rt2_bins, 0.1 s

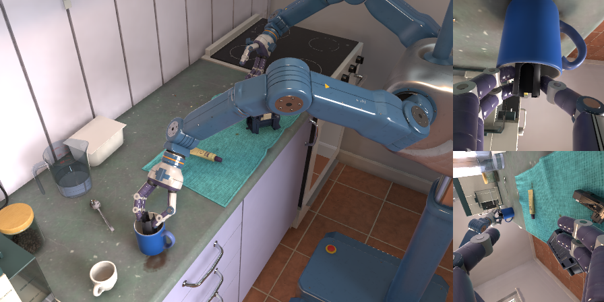R 664 -30 1085, 8 88 -46, -13 -45 -89, 70, tips 0 -44 145, 12 42 147, -12 43 147. L 564 646 1009, -3 74 -67, -100 -6 -2, 24, tips 0 20 146, 12 -22 147, -12 -21 146. Camera 36 1136 1835, 40 -65 -65, -85 -53 1

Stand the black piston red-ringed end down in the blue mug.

0 128 128 128 128 128 128 114 128 128 128 128 128 128 128 128 128 128 128 128 128 128 128 235 128 135 131 128 122 130 128 123 129
